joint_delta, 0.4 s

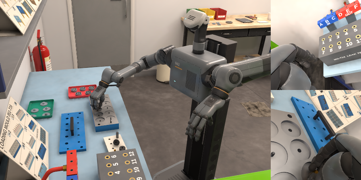R joints -14 61 -1 124 50 -52 11, 499 -361 53, 9 -1 -100, 95 30 8, 3, tips 17 35 123, 24 54 124, 6 54 125, -14 42 57. L joints 62 142 -51 138 112 -49 28, 424 404 330, -1 0 -100, -100 -7 1, 96, tips 17 13 122, 29 -106 123, 6 -107 125, -18 -107 121. Torso joints 642. Base. Camera 1100 965 928, -49 -74 -46, -83 55 1

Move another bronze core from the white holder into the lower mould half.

R501514523515521482506514t500493500i501509501m500510500r500499503 B500500500
